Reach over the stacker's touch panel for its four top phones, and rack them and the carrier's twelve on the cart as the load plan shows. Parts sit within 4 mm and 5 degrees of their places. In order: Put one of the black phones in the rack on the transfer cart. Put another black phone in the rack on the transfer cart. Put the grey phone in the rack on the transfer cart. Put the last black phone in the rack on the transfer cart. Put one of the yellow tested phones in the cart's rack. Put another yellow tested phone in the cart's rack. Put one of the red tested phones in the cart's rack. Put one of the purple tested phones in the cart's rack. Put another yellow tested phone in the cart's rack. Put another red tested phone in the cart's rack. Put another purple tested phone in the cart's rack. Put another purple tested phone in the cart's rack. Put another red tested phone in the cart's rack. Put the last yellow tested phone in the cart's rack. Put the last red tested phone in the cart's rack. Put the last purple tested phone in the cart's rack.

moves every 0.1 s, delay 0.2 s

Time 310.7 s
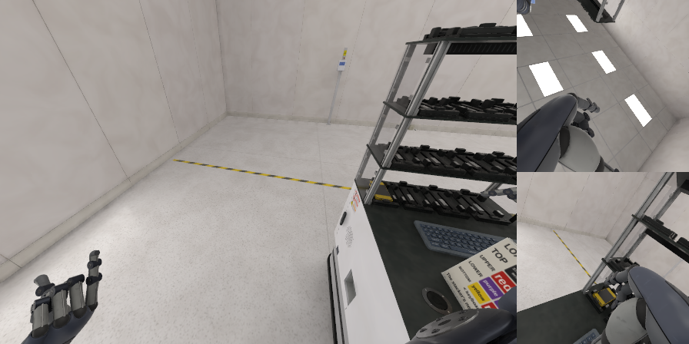C534 R656579324476593529469464588072t515488623i515606624m506543574r490540566l478540559e614505270 L412580292462445574410539482072t515512623i515394623m506456574r490459566l478461559e434629182 E480534

B455499519
R500501501e499500504 B463499514
B473500510
B482500506
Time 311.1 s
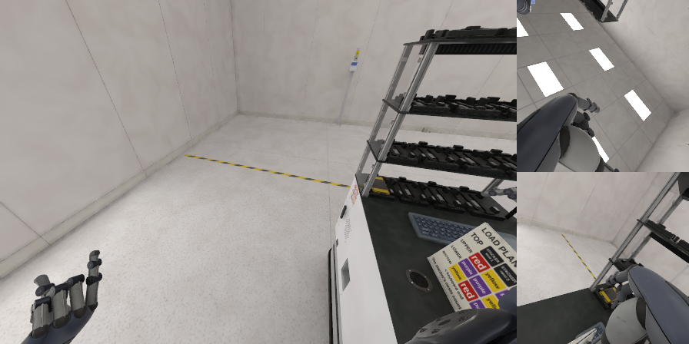C534 R656579324476593529469464588072t515488623i515606624m506543574r490540566l478540559e614505270 L412580292462445574410539482072t515512623i515394623m506456574r490459566l478461559e434629181 E480534

B492500504
B496500507
B495500514
L500500501 B489499524
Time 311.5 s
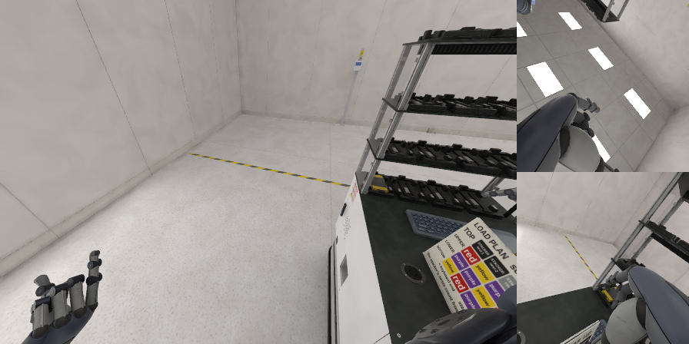C534 R656580324476593529469464588072t515487623i515606624m506543574r490540566l478540559e614506269 L412580292462445574410539482072t515512623i515394623m506456574r490459566l478461559e435629179 E480534

R499499499 L500499498 B484499535
B479499544
B475499552
R500500501 B472498560
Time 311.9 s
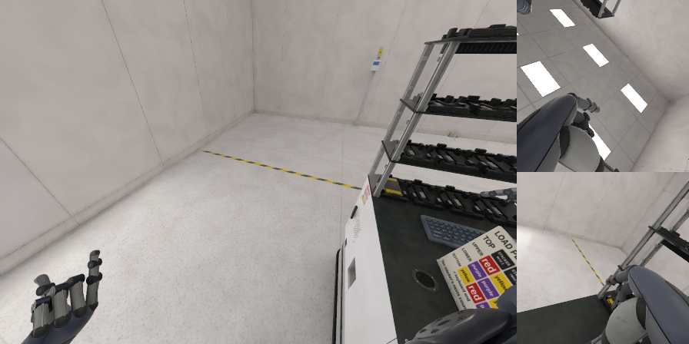C534 R656580324476593529469464588072t515487623i515606624m506543574r490540566l478540559e615505268 L412580292461445574410539482072t515512623i515394623m506456574r490459566l478461559e435629180 E480534

R500500501 L500500499 B469498567
B466497572
B464497575
R500499499 B463497578
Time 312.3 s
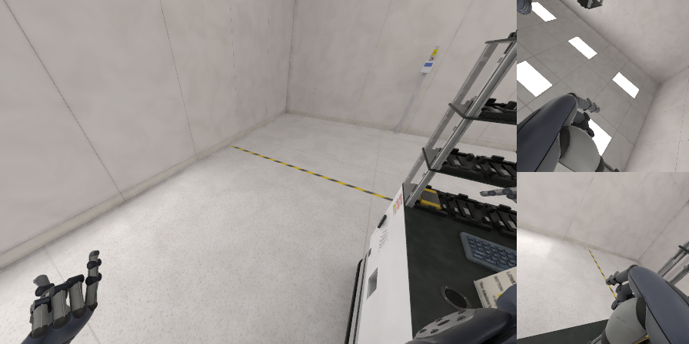C534 R656580324476593529469465588072t515487623i515606624m506543574r490540566l478540559e615505267 L412581291462445574410539482072t515512623i515394623m506456574r490459566l478461559e434629181 E480534

R500500500 B462497578
B462497580
L500500500 B463497578
B464497575
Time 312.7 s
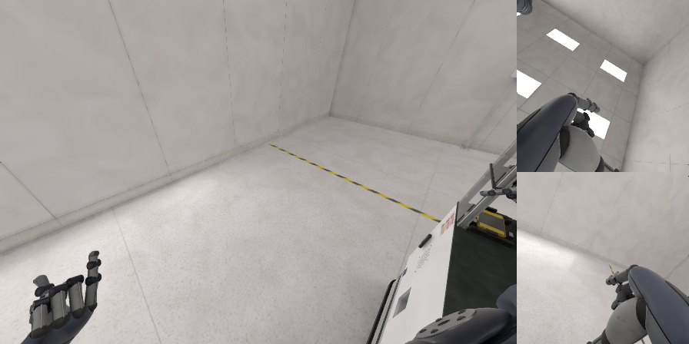C534 R655579324476593529469464588072t515487623i515606624m506543574r490540566l478540559e615505268 L412580291462445574410539482072t515512623i515394623m506456574r490459566l478461559e434629182 E480534

B466497571
B470498565
B473498557
L501500502 B476498549
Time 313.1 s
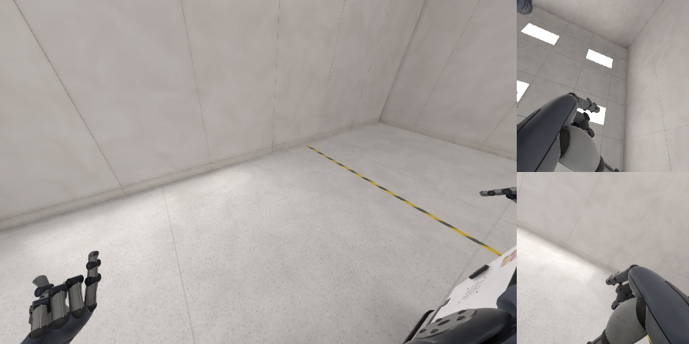C534 R655579324476593529469464588072t515487623i515606624m506543574r490540566l478540559e615505268 L411580291462445574410539482072t515512623i515394623m506456574r490459566l478461559e434629182 E480534

R501500500 B480499541
B486499531
L500500501 B490499522
B495499513
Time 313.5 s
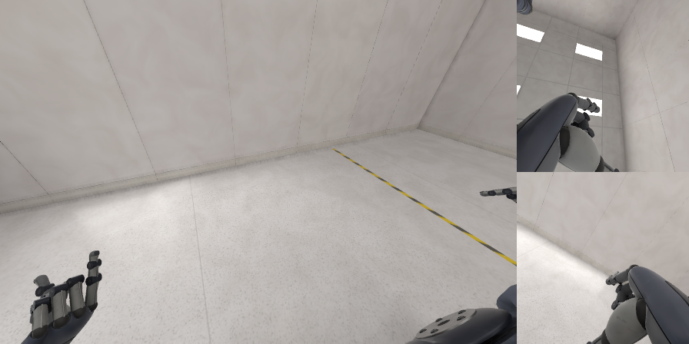C534 R656579324476593529469464588072t515487623i515606624m506543574r490540566l478540559e614505269 L412580292462445574410539482072t515512623i515394623m506456574r490459566l478461559e435629180 E480534

R500500500 L500500502
hold
hold
hold
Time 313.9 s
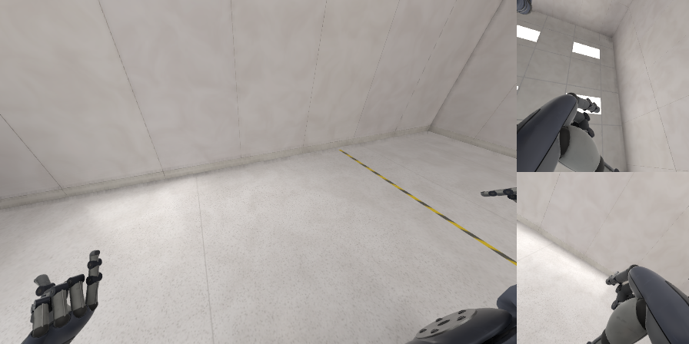C534 R656579324476593529469464588072t515487623i515606624m506543574r490540566l478540559e614505269 L412580292462445574410539482072t515512623i515394623m506456574r490459566l478461559e435629178 E480534

hold
hold
hold
hold
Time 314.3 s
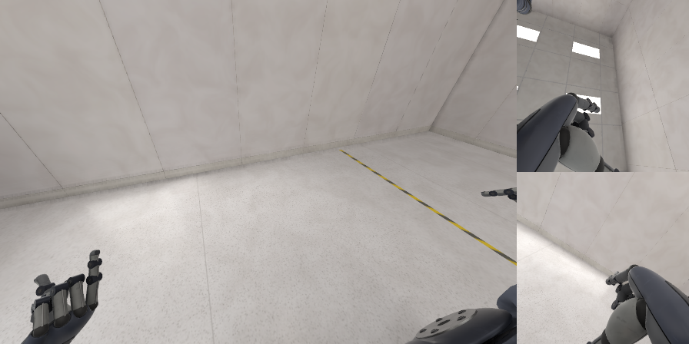C534 R656579324476593529469464588072t515487623i515606624m506543574r490540566l478540559e614505269 L412580292462445574410539482072t515512623i515394623m506456574r490459566l478461559e436629178 E480534

hold
B500500500
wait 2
B498500494
B494500483
B490500469
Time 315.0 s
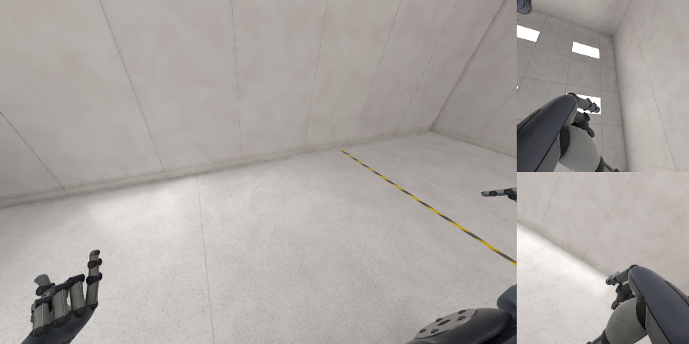C534 R656579324476593529469464588072t515487623i515606624m506543574r490540566l478540559e614505269 L412580292462445574410539482072t515512623i515394623m506456574r490459566l478461559e436629178 E480534

R502500496 L502499498 B486501455
L502499499 B483501443
B479501434
R500499499 B477502427
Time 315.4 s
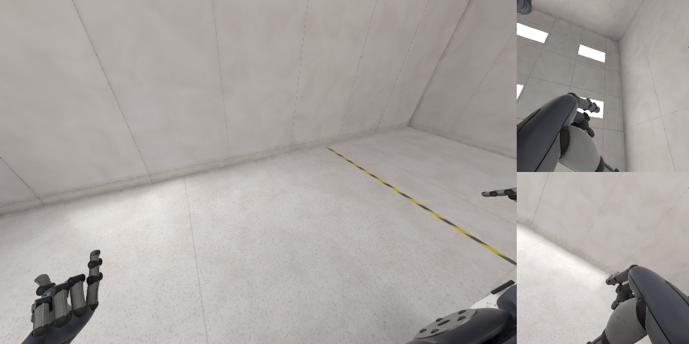C534 R656579323476593529469465588072t515488623i515606624m506543574r490540566l478540559e613505271 L412580292462445574410539482072t515512623i515394623m506456574r490459566l478461559e436629177 E480534

R500499498 B475502420
B474502416
B473503416
L500500500 B474503417
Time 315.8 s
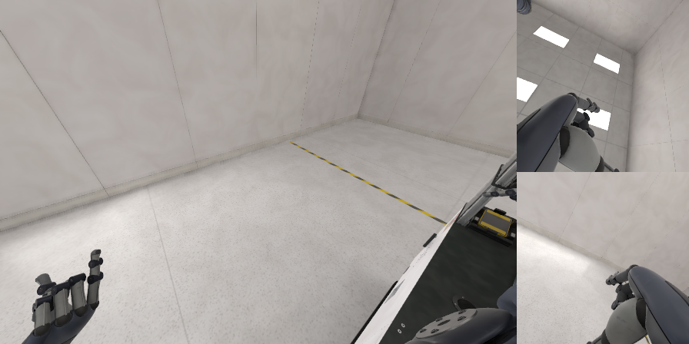C534 R656579323476593529469464588072t515488623i515606624m506543574r490540566l478540559e612505273 L412580292462445574410539482072t515512623i515394623m506456574r490459566l478461559e436629178 E480534

B475503423
B477502431
B480502440
L498500500 B484502450
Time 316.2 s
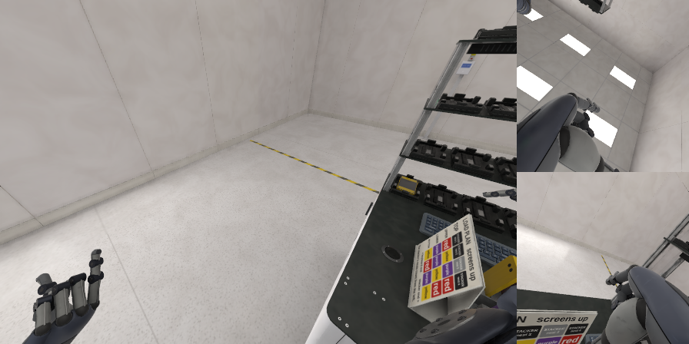C534 R656580323476593529469464588072t515487623i515606624m506543574r490540566l478540559e612506273 L412580292462445574410539482072t515512623i515394623m506456574r490459566l478461559e436630178 E480534

R499500502 B488501462
R498500503 B491501477
L499501500 B496501490
R498499502
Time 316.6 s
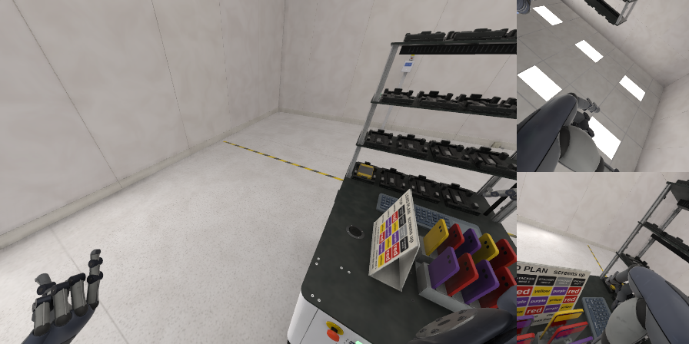C534 R656580323476593529469464588072t515487623i515606624m506543574r490540566l478540559e614506270 L412580292462445574410539482072t515512623i515394623m506456574r490459566l478461559e435630179 E480534

hold
R499500502
hold
hold
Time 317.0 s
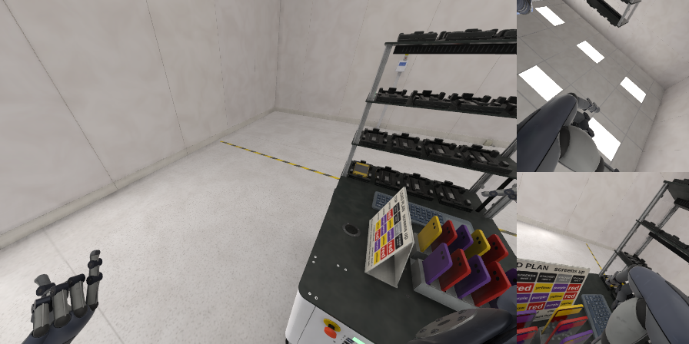C534 R656579323476593529469464588072t515487623i515606624m506543574r490540566l478540559e614505268 L412580292461445574410539482072t515512623i515394623m506456574r490459566l478461559e436629178 E480534

hold
L499500500
hold
hold
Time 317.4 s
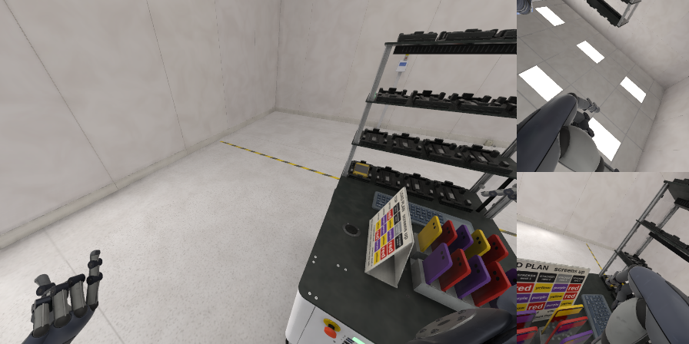C534 R656579324476593529469464588072t515487623i515606624m506543574r490540566l478540559e614505269 L412580292462445574410539482072t515512623i515394623m506456574r490459566l478461559e436629178 E480534

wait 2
R506498490498504503500t500509502i500495502
R513496479496509506500
R518495470495513508500t500507501
R520495466494514509500t500501501i500497501
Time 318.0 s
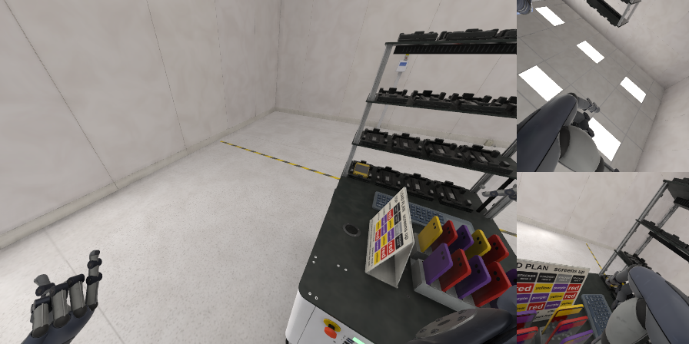C534 R657579322475593529472465589070t515489623i515605624m506543574r490540566l478540559e614505268 L412580292462445574410539482072t515512623i515394623m506456574r490459566l478461559e436629178 E480534

R519496467493514510500t500506501i500492502m500500499r500500499l501500499
R517497472493514511500t500501500i500497500m500501500r500501500l501499500
R514500477493514511500t500506501i500496501m500500499r500500499
R512502480492514511500t500514501i500488502m500500497r500500497l500500498
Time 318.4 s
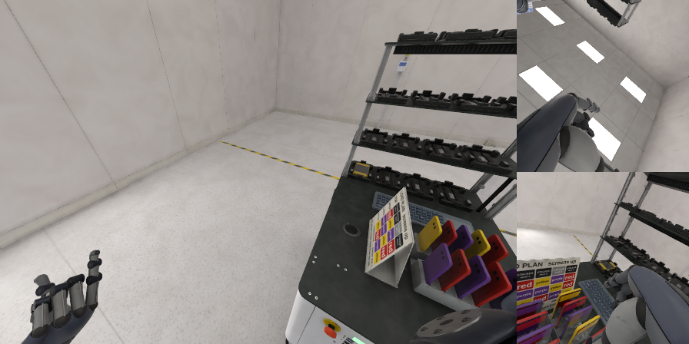C534 R664577309468591526495470595060t515496625i515599626m506543574r490540566l478540559e616506265 L412580292462445574410539482072t515512623i515394623m506456574r490459566l478461559e436629178 E480534

R511505483492513511500t500501500i500498500m500500501r500500501l500501500
R510507484492513511500t500507500i500491500m500500499r500501499l500501499
R510511484491513510500t500513500i501486500m500500497r500500497l500500498e505509506
R510514483491513510500t500492498i500508498m500500501r500500501l500499501e506511506
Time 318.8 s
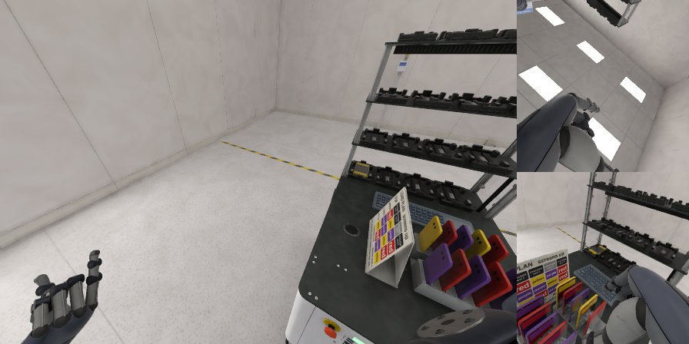C534 R670578300459588524519482597044t515507626i515588628m506544572r490540564l479539558e618509263 L412580292462445574410539482072t515512623i515394623m506456574r490459566l478461559e436629178 E480534

R510518483491513510500t500487498r500500502l500500501
R511522483491512510500r500500502l500500502
R510530484491512510500r500500501
R508537486492511509500
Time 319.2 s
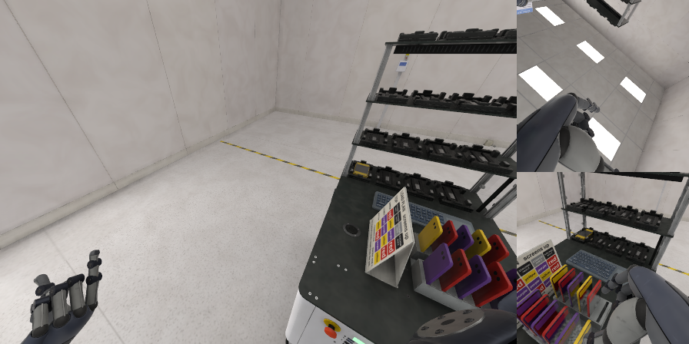C534 R674583292450583522539499592050t515503625i515592626m506543573r490540565l479539559e621513265 L412580292462445574410539482072t515512623i515394623m506456574r490459566l478461559e436629178 E480534

R503541492494507505500
R498542499497503502500
R494539502
R494533503
